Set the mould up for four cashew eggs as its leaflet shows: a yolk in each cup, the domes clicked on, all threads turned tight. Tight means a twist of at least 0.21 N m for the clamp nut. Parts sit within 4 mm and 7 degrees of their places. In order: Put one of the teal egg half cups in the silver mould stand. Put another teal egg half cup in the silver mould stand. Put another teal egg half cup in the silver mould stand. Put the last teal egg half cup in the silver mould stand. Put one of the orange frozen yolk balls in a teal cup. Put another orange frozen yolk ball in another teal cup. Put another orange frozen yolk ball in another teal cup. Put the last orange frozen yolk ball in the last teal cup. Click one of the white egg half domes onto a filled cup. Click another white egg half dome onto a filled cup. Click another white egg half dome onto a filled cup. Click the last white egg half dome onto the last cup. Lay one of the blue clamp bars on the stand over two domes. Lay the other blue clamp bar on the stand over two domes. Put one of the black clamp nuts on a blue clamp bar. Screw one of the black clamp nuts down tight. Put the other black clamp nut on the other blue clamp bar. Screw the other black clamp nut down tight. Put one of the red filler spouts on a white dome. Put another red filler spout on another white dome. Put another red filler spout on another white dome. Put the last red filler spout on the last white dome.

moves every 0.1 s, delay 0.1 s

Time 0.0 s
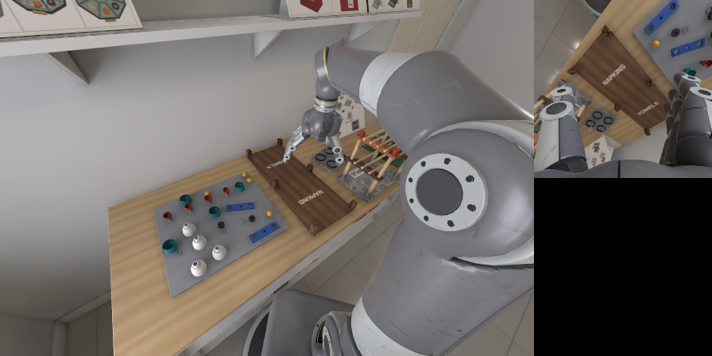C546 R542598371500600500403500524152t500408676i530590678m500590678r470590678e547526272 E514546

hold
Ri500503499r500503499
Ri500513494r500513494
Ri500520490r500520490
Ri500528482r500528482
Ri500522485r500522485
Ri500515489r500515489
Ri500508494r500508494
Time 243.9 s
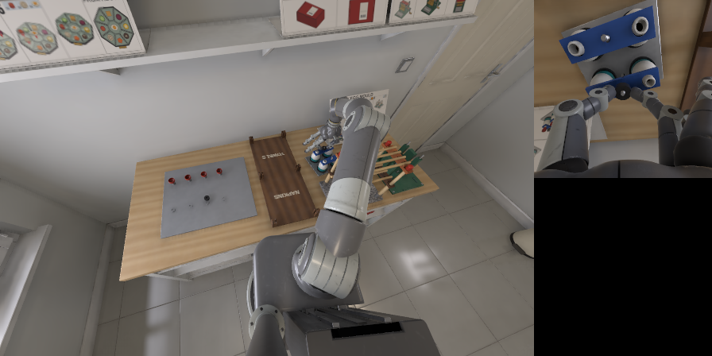C557 R590703438500600500400500491022t500476675i530617664m500521677r470617663e574589352 E495557

hold
hold
hold
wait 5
R500499500500511500500
R500499500500524500500
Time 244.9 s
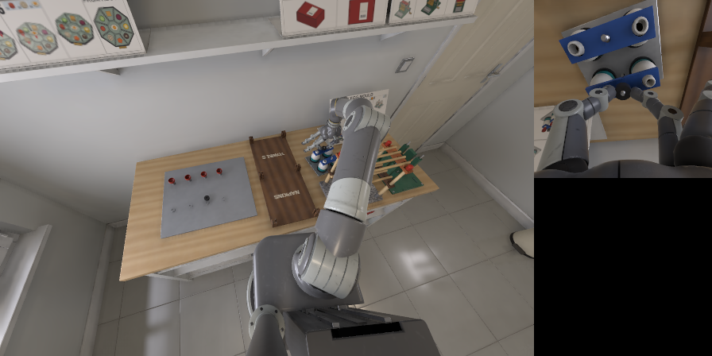C557 R590703438500600500400500493022t500476675i530626656m500521677r470626656e573589352 E495557

R500499500500537499500
R500499500500546499500
R500499500500550500500
R500499500500552500500
R499499500500553500500
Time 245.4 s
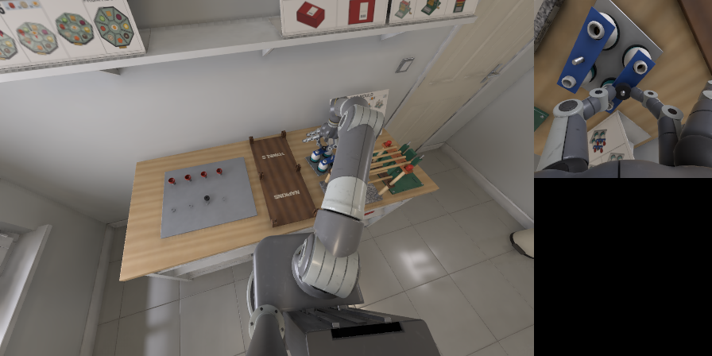C557 R591703438500600500426500568022t500476675i530626656m500521677r470626656e568589353 E495557

R499499500500553500500
R499499500500552500500
R499499500500552500500
R500499500500553500500
R500499501500553500500
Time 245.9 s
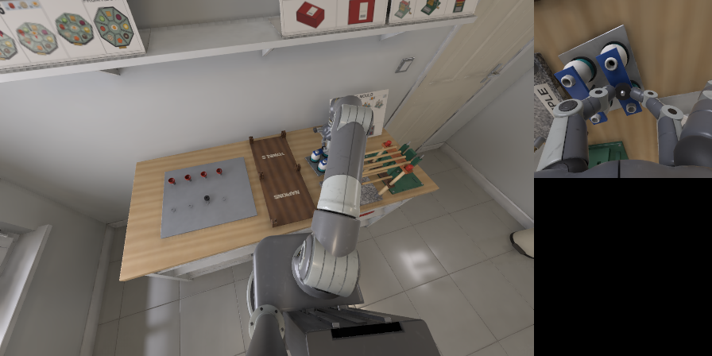C557 R591703438500600500520500598022t500476675i530626656m500521677r470626656e562589355 E495557

R499499501500552500500
R500499501500552500500
R500500501500552500500
R500499501500552500500
R500499501500553500500
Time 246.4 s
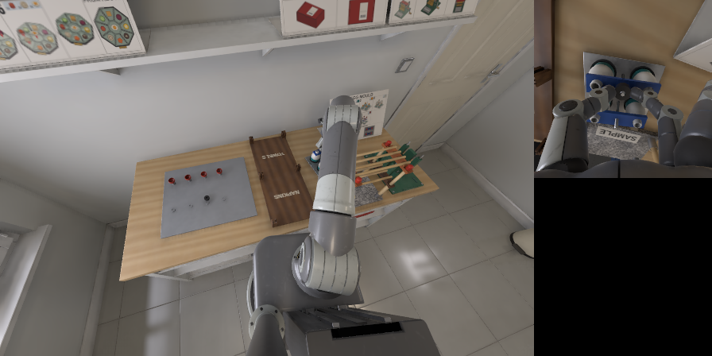C557 R591703438499600500594501534022t500476675i530626656m500521677r470626656e556590357 E495557

R500500501500553500500
R500499501500552500500
R500499501500552500500
R500500501500553500500
R500499501500552500500
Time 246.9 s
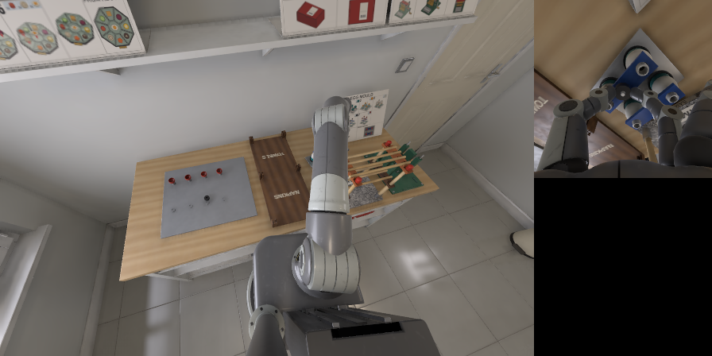C557 R591703438499600500577501437022t500476675i530626656m500522678r470626656e549592359 E495557

R500499500500552500500
R500500500500552500500
R500500500500553500500
R500499500500552500500
R500500500500542500500
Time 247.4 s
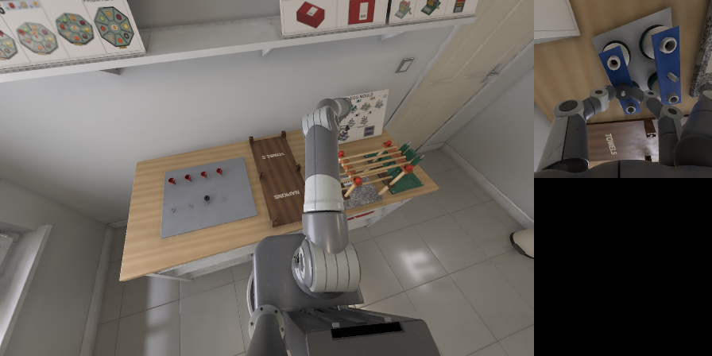C557 R590703438499600501486500401022t500476675i530626656m500521678r470626656e542596360 E495557

R500499500500530499500
R500499500500516499500
hold
hold
Rt500523490m500465483
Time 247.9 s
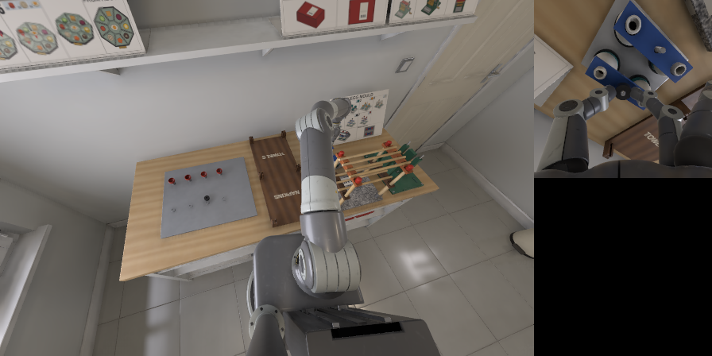C557 R590703438500600500450500414022t500476675i530626656m500521678r470626656e540598361 E495557

R500498500t500509497m500486495
R500497500500497500500t500499500m500501500
R500497500500491500500t500498500m500502500
R500497500501479500500t500497500m500502500
R500499499500466500500t500496500m500503500
R501500499500456500500t500494500i500499501m500505500r500499501
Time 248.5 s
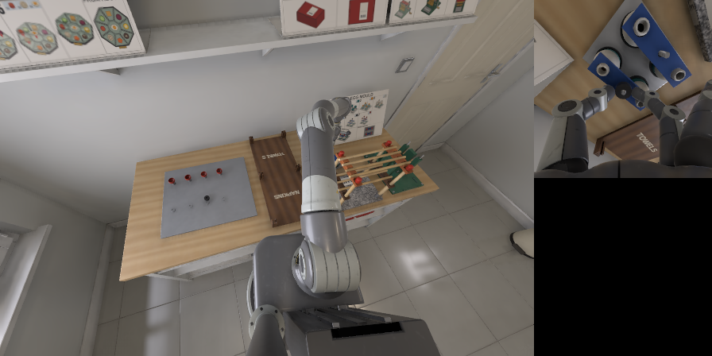C557 R591702438500600501472501404028t500473675i530626656m500525678r470626656e542596360 E495557

R501500500500450500500m500504500
R500500500500449500500t500497500
R500499500500448500500
R500500500500448500500
R500500500500448500500
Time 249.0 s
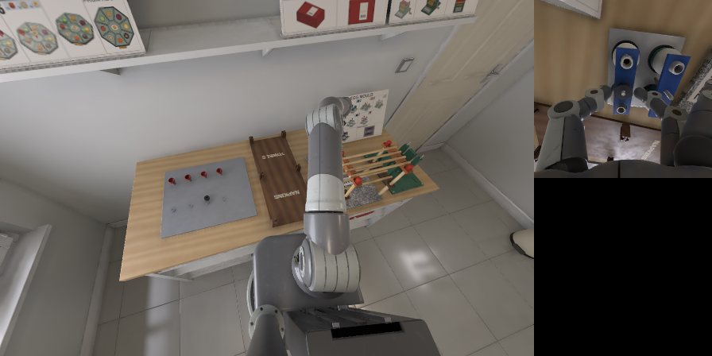C557 R591702438500600501564500423037t500468676i530625657m500529678r470625657e549591359 E495557

R500499500500448500500
R500499500499448501500
R500500500499448501500
R500501500500448500500
R500500500500448500500
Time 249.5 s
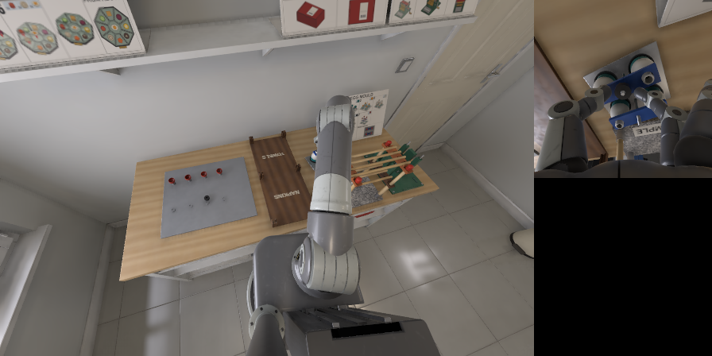C557 R591702438499600500599501514037t500468676i530625657m500529678r470625657e556590357 E495557

R499499500500448500500
R500499500500448500500
R500500500500448500500
R500500500500448500500
R500500500500448500500
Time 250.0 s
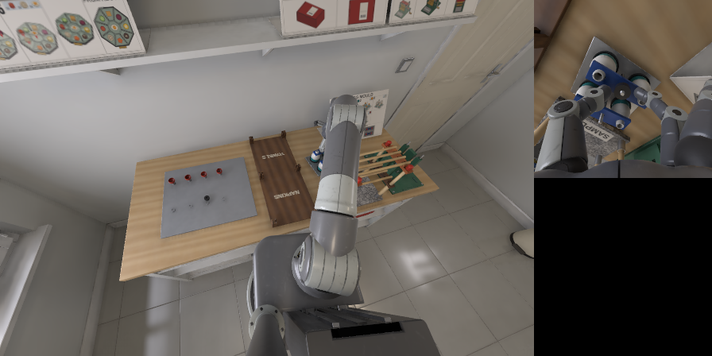C557 R590702439500600500540500592037t500468676i530625657m500529678r470625657e562588355 E495557

R500500500499448500500
R500500499499448500500
R500500500500448501500
R500500500500448500500
R500500499500448500500
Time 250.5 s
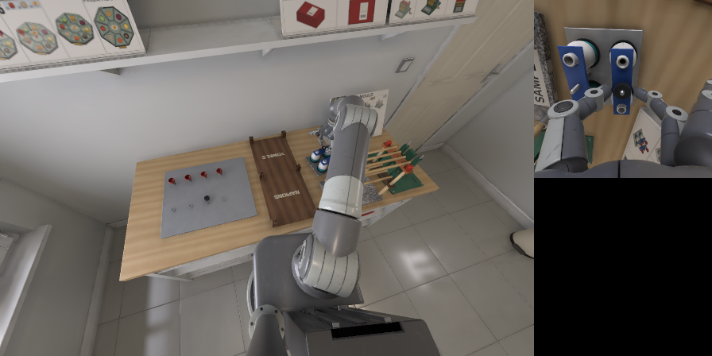C557 R591702439500600500442500582037t500468676i530625657m500529678r470625657e568588353 E495557

R499500500500448500500
R500500500500449500500
R500501499500456500500
R500501499500466500500
R500501500500480500500
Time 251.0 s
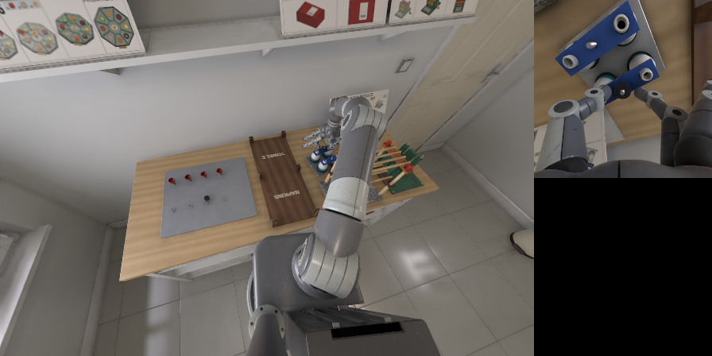C557 R590702438501600500400501503037t500468676i530625657m500529678r470625657e573588352 E495557

hold
hold
hold
R500500500500500500500t500503500m500496500
Rt500504500m500495500
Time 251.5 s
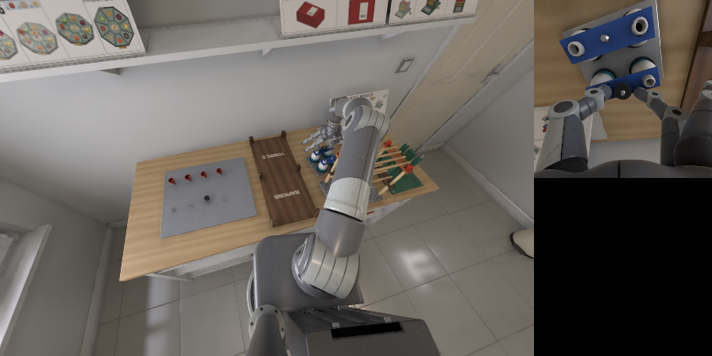C557 R590703438501600500400501491036t500469676i530625657m500529678r470625657e573589352 E495557

Rt500504500m500495500
R500500499t500504500m500495500
Rt500504500m500495500
Rt500504501m500495500
Rt500503499m500494498
Rt500513495i500496503m500477490r500496503
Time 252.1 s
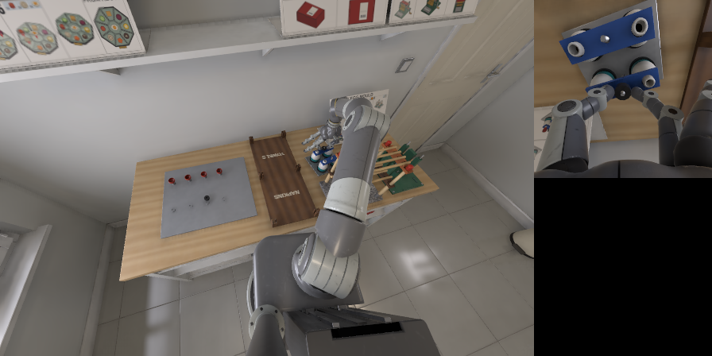C557 R590703438501600500400501491026t500474676i530625657m500523679r470625657e573588352 E495557

Rt500524490i500493506m500463481r500493506
Rt500527488i500492507m500458477r500492507
Rt500528487i500492506m500458477r500492506
Rt500527488i500492506r500492506
Ri500492506r500492506
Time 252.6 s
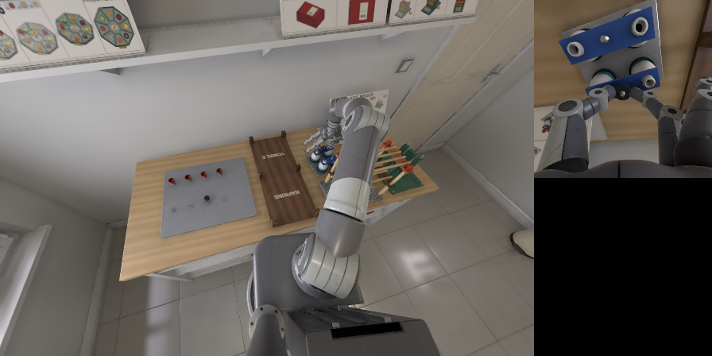C557 R590703438501600500400501491022t500476675i530614666m500521677r470614666e573589352 E495557

Ri500492505r500492505
Ri500492505r500492505
hold
Ri500494504r500494503
Ri500494503r500494503
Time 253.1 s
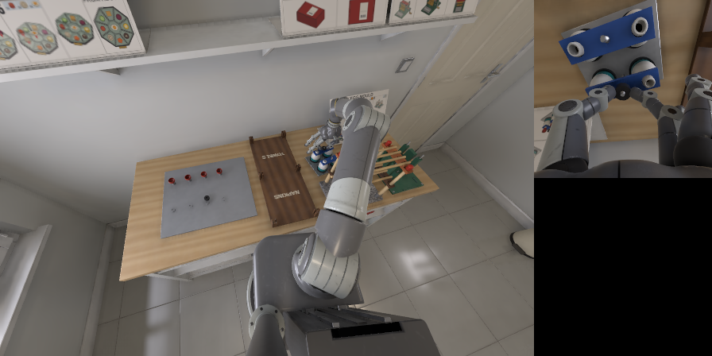C557 R590703438500600500400500491022t500476675i530605672m500521677r470604672e574589352 E495557

hold
Ri500498501r500494503
Ri500497501
hold
R500498500r500497501
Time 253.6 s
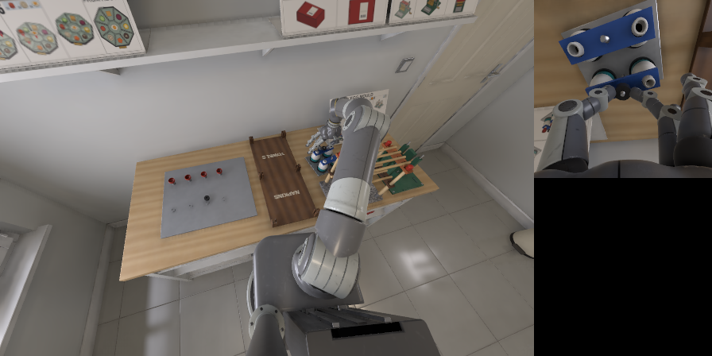C557 R590703438500600500400500491022t500476675i530597675m500521677r470595676e574589352 E495557

Ri500497501
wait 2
Ri500514492m500458478r500513493
Ri500517491r500517491
Ri500517490r500517490
Ri500516489r500516489
Ri500515488r500515488
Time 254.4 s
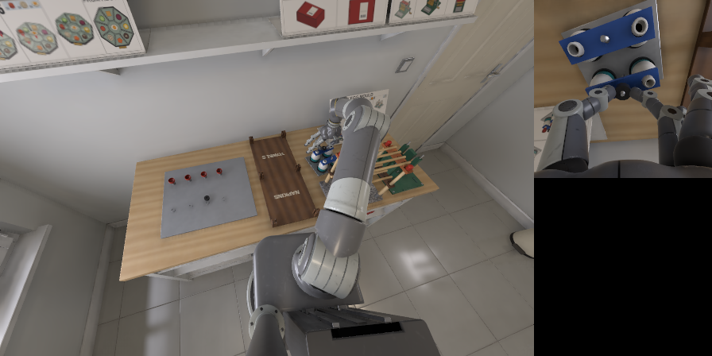C557 R590703438500600500400500491022t500476675i530612667m500521677r470611667e574589351 E495557

hold
Ri500508494r500508494
hold
hold
R500498500500511500500
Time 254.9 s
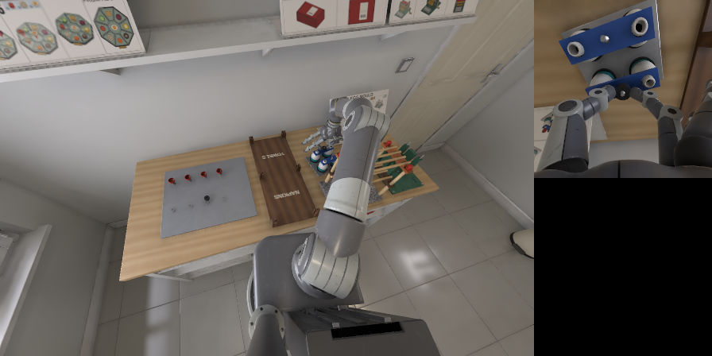C557 R590703438500600500400500491022t500476675i530626655m500521678r470626656e573589351 E495557

R500498500500524500500
R500498500500536500500
R500498500500546499500
R500499500500551499500
R500499500500552500500
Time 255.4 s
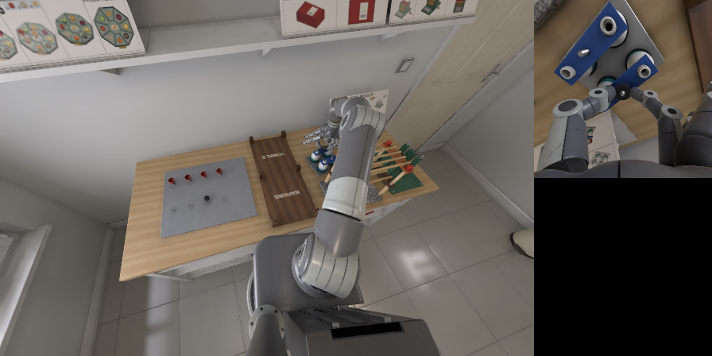C557 R590703438501600500415501552022t500476675i530626655m500521678r470625657e569588353 E495557

R500498500500552500500
R500499499500552500500
R500499499500552500500
R500498499500553500500
R500499499500553500500
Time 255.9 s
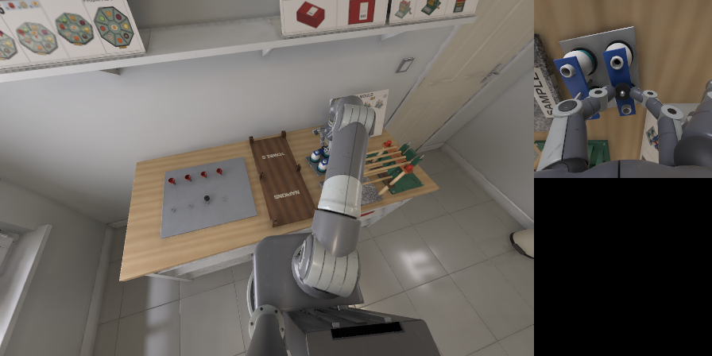C557 R591703438500600500500500600022t500476675i530626655m500521678r470625657e563588355 E495557

R500499499499552500500
R500498499499552500500
R500499499500553500500
R500499499500553500500
R500498499500552500500
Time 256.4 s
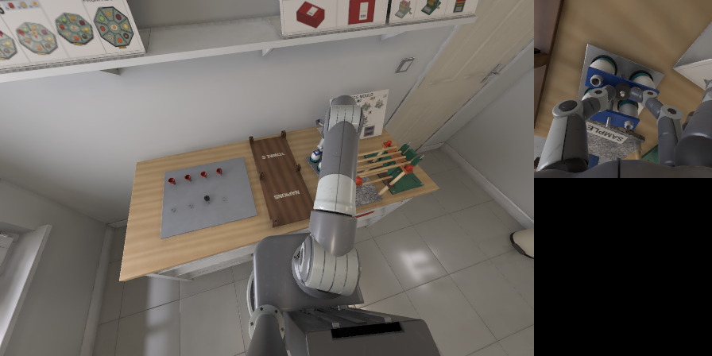C557 R591703438499600500586501551022t500476675i530626655m500521678r470625657e557590357 E495557

R500499499500552500500
R500499499500552500500
R499499500500552500500
R499499500500552500500
R499499499500553500500
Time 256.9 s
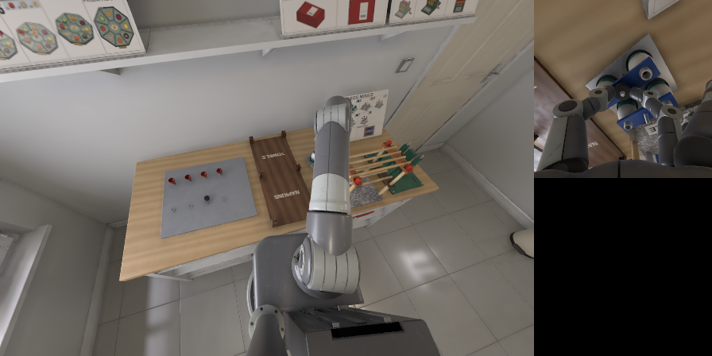C557 R591703438499600500589501454022t500476675i530626655m500521678r470625657e550591359 E495557

R499499500500553500500
R500498500500552500500
R500498500500552500500
R500499500500552500500
R500498500500551500500
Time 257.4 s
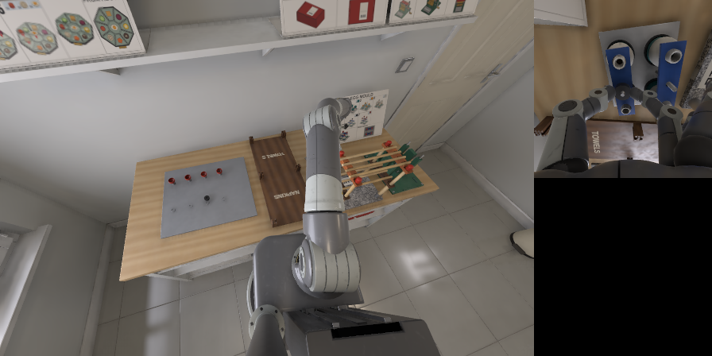C557 R591703438500600500506500400022t500476675i530626655m500521678r470625657e543595360 E495557

R500498500500542500500
R500498500500530500500
R500498500500516500500
hold
hold
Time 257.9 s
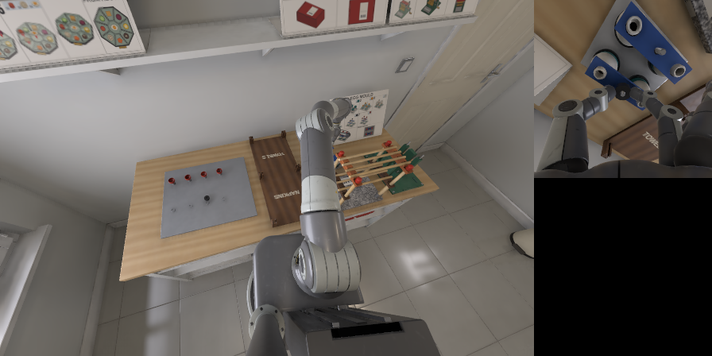C557 R590703438500600500449500414022t500476675i530626655m500521678r470625657e540598361 E495557

Rt500522491m500465483r500501499
R500497500t500508497m500486495
R500496500501497499500t500499500m500501500r500500501
R500496500501491499500t500498500m500502500
R500497500500479500500t500497500m500502500
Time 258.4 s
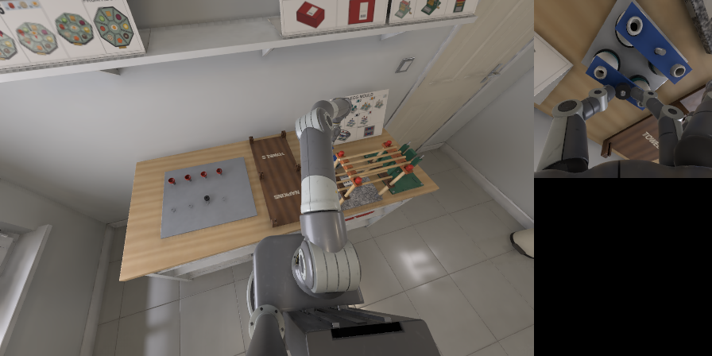C557 R591702438500600501455501410026t500474675i530626655m500524679r470625657e540597360 E495557

R500499499499466500500t500496500m500502499
R500501499500456500500t500494500i500499501m500506499
R500500500500451500500t500496501m500505500
R500500500500449500500
R500500500500448501500i500499501
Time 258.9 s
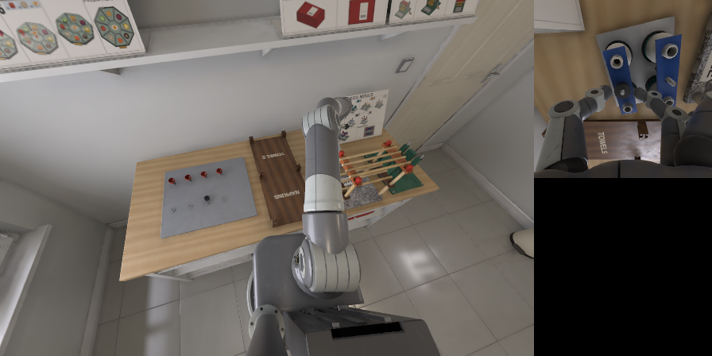C557 R591702438500600501537501407037t500469676i530626656m500529678r470625657e546593359 E495557

R501500499500448501500
R500499500500448500500
R500499500500448500500
R500500500500448500500
R500500500500448500500
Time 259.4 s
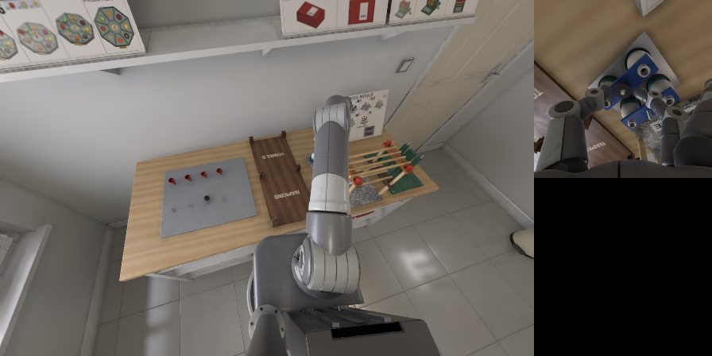C557 R591702438500600500599500483037t500468676i530625657m500529678r470625657e553590358 E495557

R500500500500448500500
R500500500500449500500
R500500500500449500500
R500500500499449500500
R500500500499448500500
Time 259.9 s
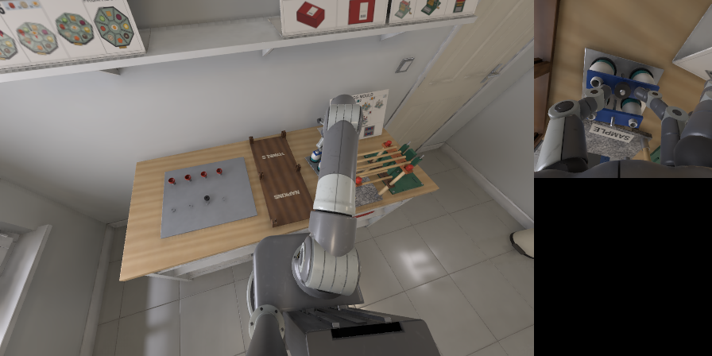C557 R591702438500600500567500575037t500468676i530625657m500529678r470625657e559589356 E495557

R500500500500448501500
R500499500500448501500
R500500499500448500500
R499500500500449500500
R499500500500449500500
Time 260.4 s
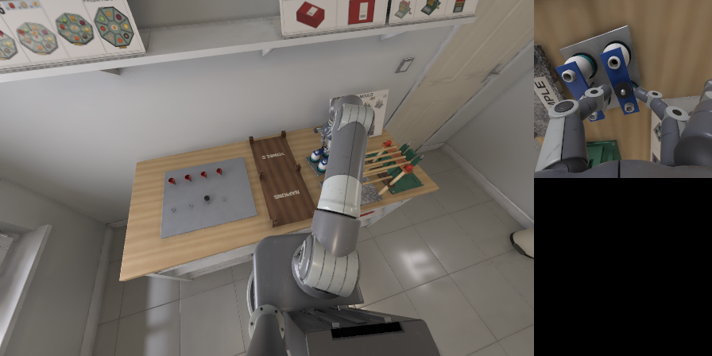C557 R590702438500600499471501596037t500468676i530625657m500529678r470625657e566588354 E495557

R500500500500448500500
R500500500500448500500
R500500499500448500500
R500500499500449500500
R500500500500449500500
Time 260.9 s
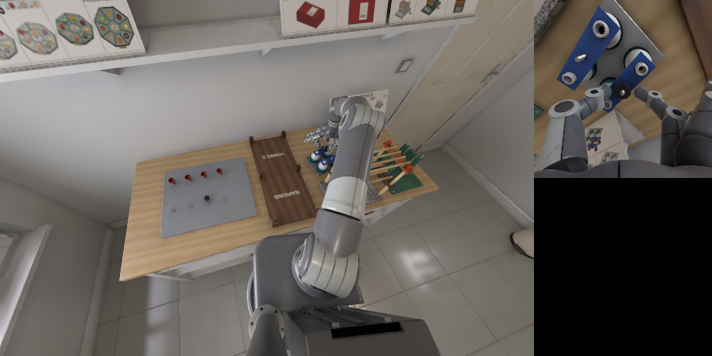C557 R590702438500600500403500526037t500468676i530625657m500529678r470625657e571588352 E495557

R500500500500449500500
R500500500500451500500
R501500500500458500500
R500501500500466500500
R500501500500480500500
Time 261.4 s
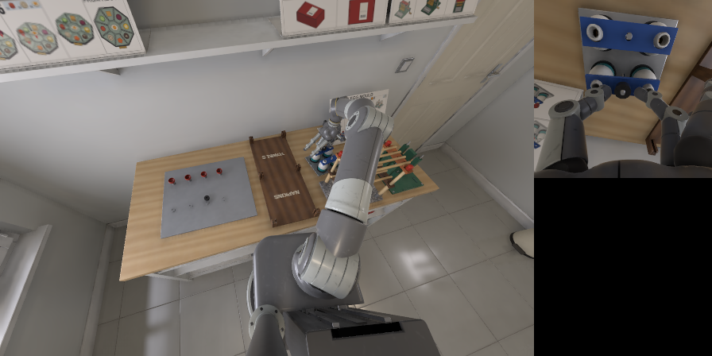C557 R590702438501600500417501444037t500468676i530625657m500529678r470625657e576589351 E495557

hold
hold
R500500500t500504500m500496500
R500501500500500500500t500506500m500495500
Rm500495500
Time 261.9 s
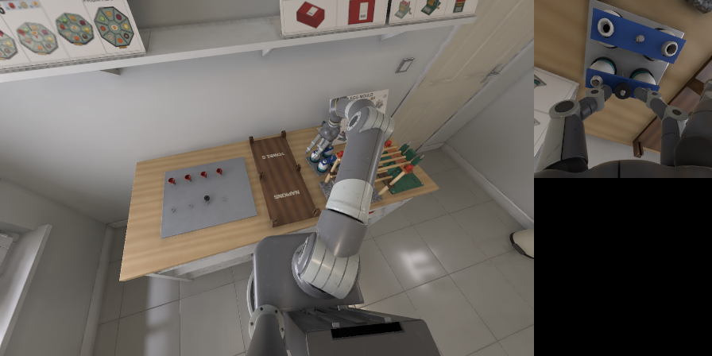C557 R590703438500600500421500439032t500471676i530625657m500527678r470625657e576589351 E495557

Rt500506500m500495500
Rt500506500m500495500
Rt500500499m500499500
Rt500511496i500497503m500484494r500498501
Rt500521491i500493506m500468485r500495504
Rt500530487i500493506m500457477r500492507
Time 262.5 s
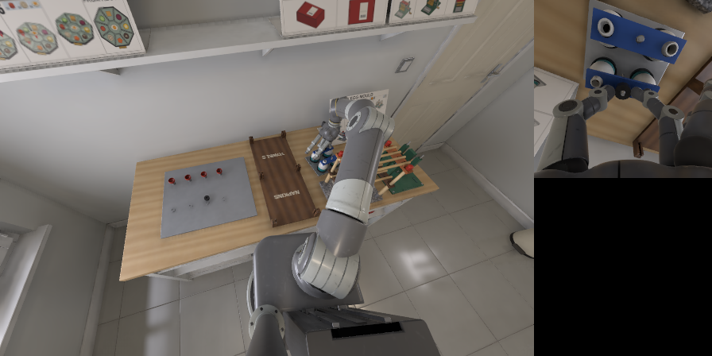C557 R590703438500600500421500439023t500475676i530623659m500522678r470622659e576589351 E495557

Rt500529487i500493506m500459478r500492506
Ri500507494m500459478r500506495
hold
Ri500507494
Ri500503497
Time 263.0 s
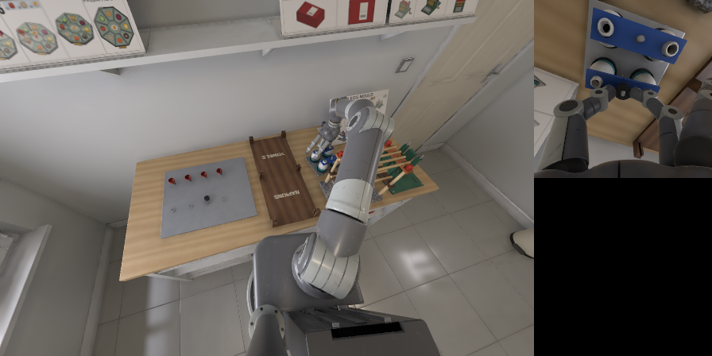C557 R590703438500600500421500439022t500476675i530625657m500522677r470625656e576589351 E495557

hold
hold
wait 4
R500499500500511500500
R500499500500524500500
R499499500500536500500
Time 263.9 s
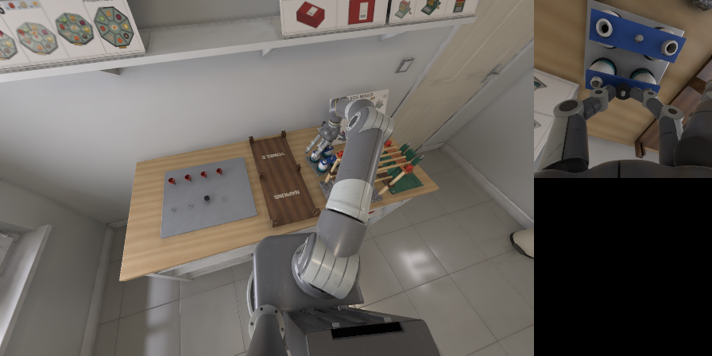C557 R590703438500600500414500449022t500476675i530626656m500522677r470626656e575589351 E495557

R499499500500545500500
R499499500500550500500
R500499500500552500500
R500499500500552500500
R500499500500552500500
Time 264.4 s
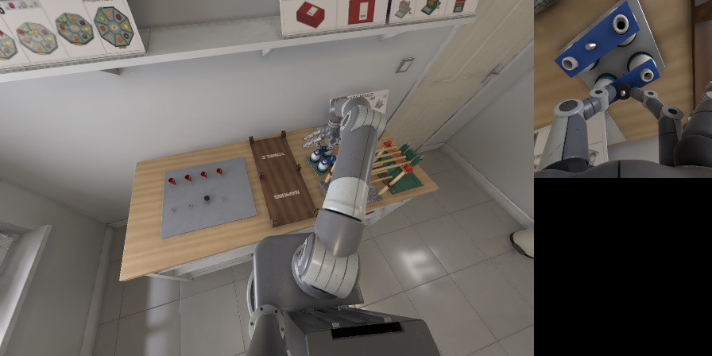C557 R591703438500600500407500537022t500476675i530626656m500522677r470626656e570588353 E495557

R500499500500552500500
R500499500500552500500
R500499500500552499500
R500499500500552500500
R500499500500552500500
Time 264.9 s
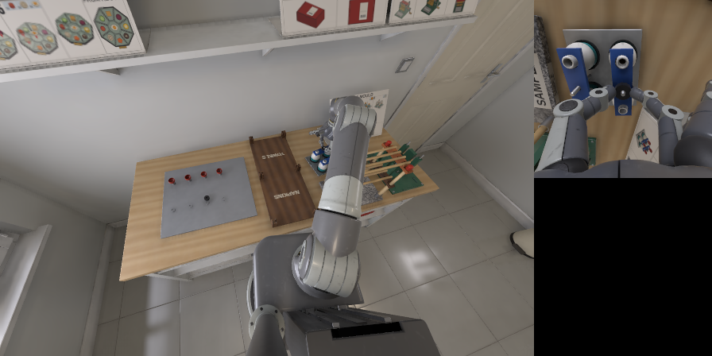C557 R591703438500600499483501599022t500476675i530626656m500522677r470626656e564589355 E495557

R500499500500552500500
R500499500500552500500
R500499500500552500500
R500499500500552500500
R500499500500552499500
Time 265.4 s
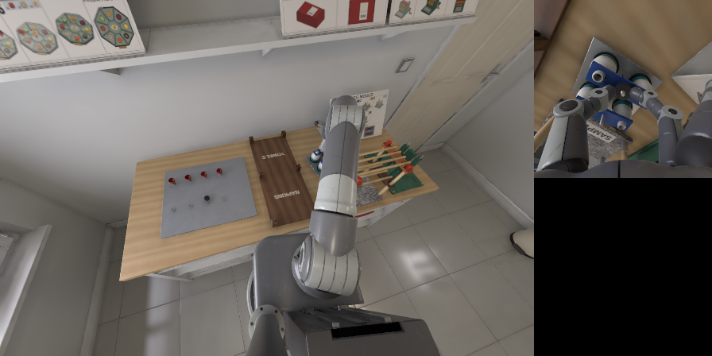C557 R591703438499600499575501566022t500476675i530626656m500522677r470626656e558590357 E495557

R500499500500551499500
R500499500500546500500
R500499500500539500500
R500499500500530500500
R500499499500525500500
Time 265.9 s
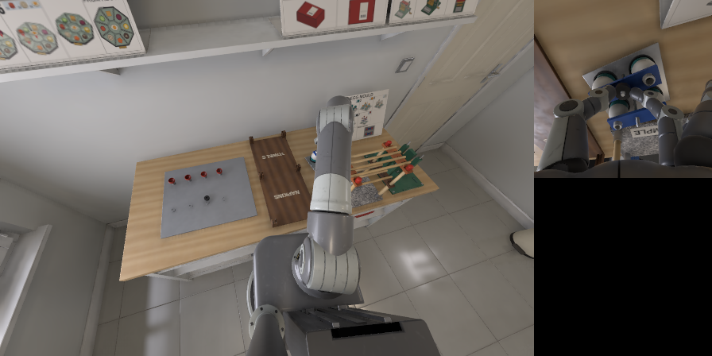C557 R591703438499600500599501485022t500476675i530626656m500522677r470626656e553591358 E495557

R500499499500523499500
R500499499500522499500
R500499499500522500500
R500499499500522500500
R500499499500522500500
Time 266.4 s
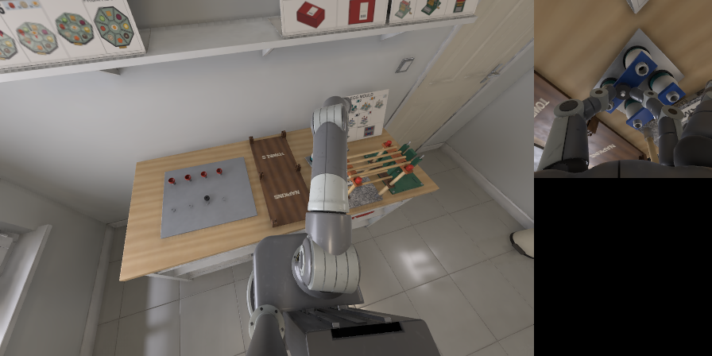C557 R591703438499600500583501444022t500476675i530626656m500522677r470626656e550592359 E495557

R500499499500523500500
R500499500500523500500
R500499500500522500500
R500499499500522500500
R500499499499523500500
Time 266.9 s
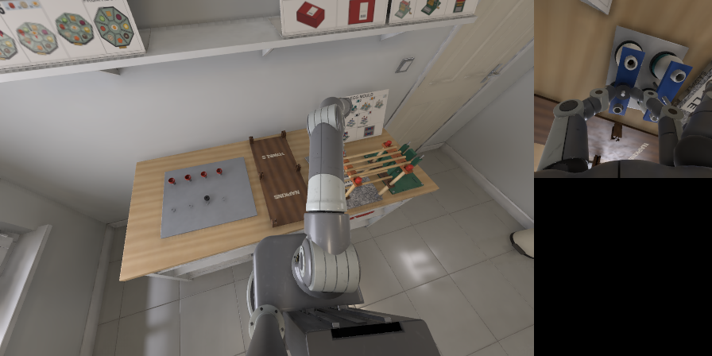C557 R591703438499600501552501415021t500477675i530626656m500522677r470626656e547593359 E495557

R500499499499523499500
R500500499500522499500
R499500499500522500500
R500499499500521500500
R500500500500512500500
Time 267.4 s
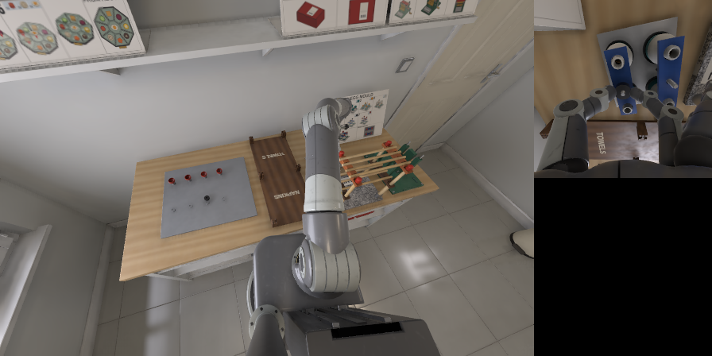C557 R591703438500600501511501401021t500477675i530626656m500521677r470626656e543594360 E495557

R500500500499504500500
hold
hold
hold
hold
R499500499
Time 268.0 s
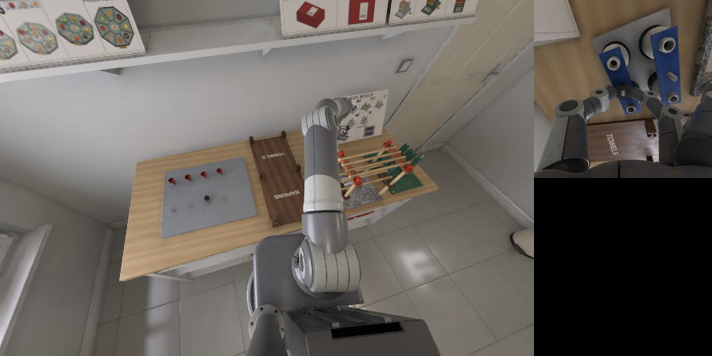C557 R591703438500600501505501400021t500477675i530626656m500522677r470626656e544595360 E495557

hold
R499501499
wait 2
R500500499t500520492m500470486
R500499499500500500500t500506498m500491497
R499500499500495500500t500499500m500501500
R499500499500489500500t500498500m500502500
R500500500500477500500t500497500m500503500
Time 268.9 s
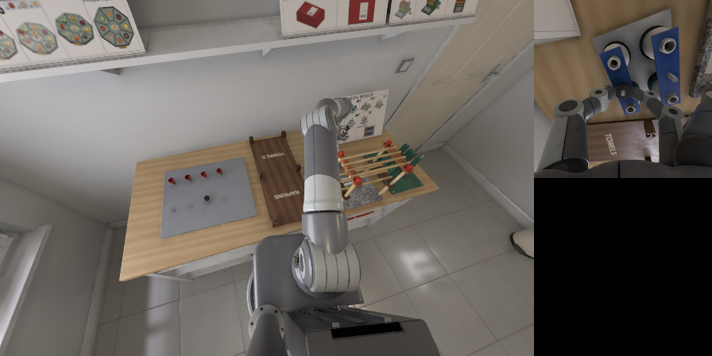C557 R590703438500600501511501401025t500475675i530626656m500523678r470626656e544594360 E495557

R500500500500466500500t500496500m500504500
R501501500500465500500t500495500i500499501m500505500r500499501
R500501500499471500500
R500501500500483500500
hold
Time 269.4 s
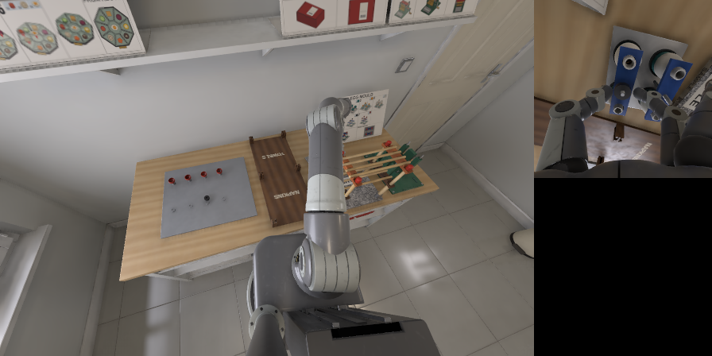C557 R590703438500600500562500421036t500469676i530625656m500529678r470626656e548593359 E495557

hold
hold
hold
R499501500t500503500m500496500
Rt500504500
Rm500496500
